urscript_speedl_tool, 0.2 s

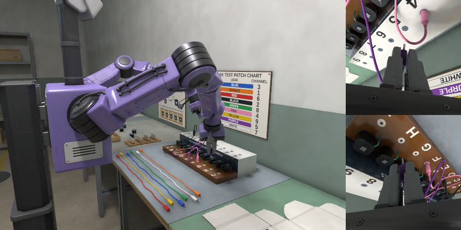R 157 342 954, 6 90 42, -100 5 4, 10. L 163 281 1166, 39 90 -17, 48 -4 87, 10. Base. Camera 462, 0 20 98, 100 1 0

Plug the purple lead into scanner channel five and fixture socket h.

speedl(in_tool([0.046, -0.004, 0.088, -0.03, -0.39, 0.17]), a=5) # right
rq_move(255) # right
speedl(in_tool([0.031, 0.006, 0.099, 0.01, -0.38, -0.17]), a=5) # left
rq_move(255) # left
set_base([0.000, 0.000, 0.00])
